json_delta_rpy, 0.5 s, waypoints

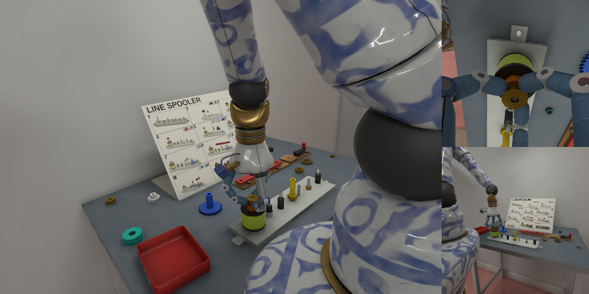R 292 -152 874, 1 0 -100, 68 -73 0, 22, tips 0 -19 132, 17 3 132, -14 16 132. Base. Camera 131 288 1185, 43 -83 -35, -90 -43 -8

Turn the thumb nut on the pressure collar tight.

{"arm": {"position": {"x": 0.7, "y": -0.9, "z": 19.2}, "rotation": {"roll": -0.1, "pitch": 0.1, "yaw": 0.0}, "grip": 0.24, "thumb": {"thumb_x": 0.0, "thumb_y": -6.5, "thumb_z": 0.1}, "index": {"index_x": 6.3, "index_y": 7.3, "index_z": -0.4}, "middle": {"middle_x": -8.0, "middle_y": -0.8, "middle_z": -0.3}}, "base": {"forward": 0.3, "left": 0.0, "turn_left": 0.0}}
